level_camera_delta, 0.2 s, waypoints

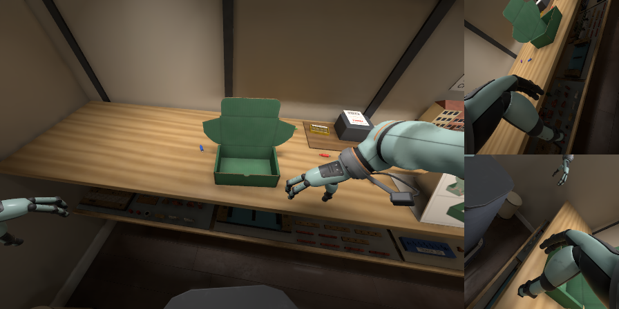R 189 365 206, 0 100 0, -99 0 12, 70, tips 13 -2 105, 18 81 105, 3 81 105. L -414 374 136, -4 100 3, -63 0 -78, 68, tips 13 1 105, 18 -79 106, 3 -79 106. Base. Head -3 39. Camera 1362, 1 73 69, 100 -1 0

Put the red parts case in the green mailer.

R499500500500500500501t500500500i500500500m500500500 L499500500t500500500i500501500m500501500 B504489489
